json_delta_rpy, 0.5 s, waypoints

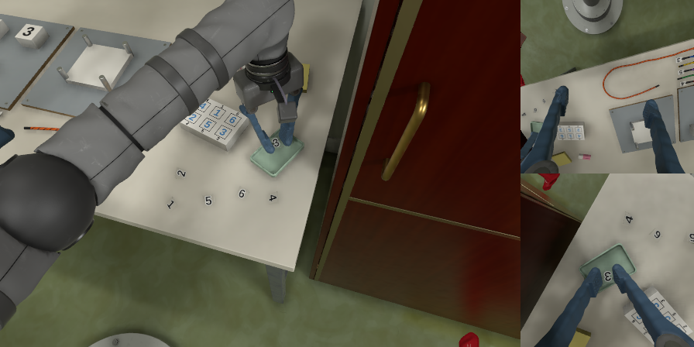R 662 -384 47, -9 -8 -99, -66 75 0, 19. L 492 -12 237, 0 0 -100, 44 90 0, 124. Camera 314 -488 582, 45 19 -87, 27 -96 -7

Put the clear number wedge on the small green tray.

{"right": {"position": {"x": 0.4, "y": -0.6, "z": -14.9}, "rotation": {"roll": 0.0, "pitch": 0.0, "yaw": -0.1}, "grip": 0.00}, "left": {"position": {"x": 0.0, "y": 0.0, "z": 0.1}}}
